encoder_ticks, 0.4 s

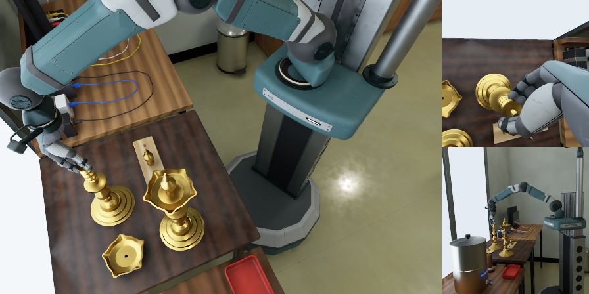R joints 29 51 65 63 44, 610 -261 243, -18 58 -80, 24 -76 -60, 31, tips 14 22 124, 21 68 125, 4 68 125. Torso joints 697. Base. Camera 670 218 855, -43 -35 -83, -64 77 1
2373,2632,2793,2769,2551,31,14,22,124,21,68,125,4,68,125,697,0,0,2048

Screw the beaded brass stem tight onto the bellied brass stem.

2371,2558,2930,2703,3162,16,17,32,122,21,62,124,4,67,124,697,0,0,2048
